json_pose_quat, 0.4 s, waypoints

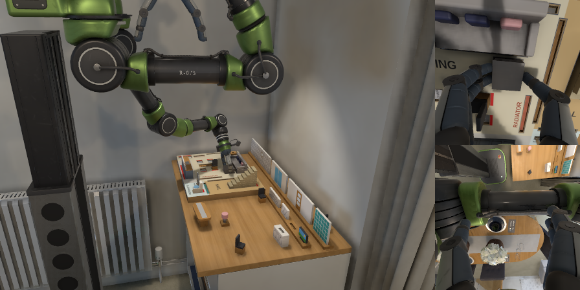R 243 -238 1590, 0 0 -100, 100 0 0, 126, tips 0 -75 146, 12 74 147, -12 74 147. L 570 426 904, 19 0 -98, 0 -100 -1, 47, tips 0 32 146, 12 -32 147, -12 -32 147. Base. Camera 169 -1037 1636, 21 90 -37, 97 -23 1
{"right": {"position": [0.243, -0.238, 1.590], "rotation": [0.001, -0.707, -0.707, 0.001], "gripper": 0.126, "thumb": [0.000, -0.075, 0.146], "index": [0.012, 0.074, 0.147], "middle": [-0.012, 0.074, 0.147]}, "left": {"position": [0.570, 0.426, 0.904], "rotation": [0.003, -0.995, 0.001, -0.095], "gripper": 0.047, "thumb": [0.000, 0.032, 0.146], "index": [0.012, -0.032, 0.147], "middle": [-0.012, -0.032, 0.147]}, "base": [0.000, 0.000, 0.000]}

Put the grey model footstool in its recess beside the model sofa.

{"right": {"rotation": [0.001, -0.707, -0.707, 0.000]}, "left": {"position": [0.569, 0.421, 0.926], "rotation": [-0.001, -0.996, 0.018, -0.092], "gripper": 0.058, "thumb": [0.000, 0.039, 0.145], "index": [0.012, -0.037, 0.147], "middle": [-0.012, -0.038, 0.147]}}
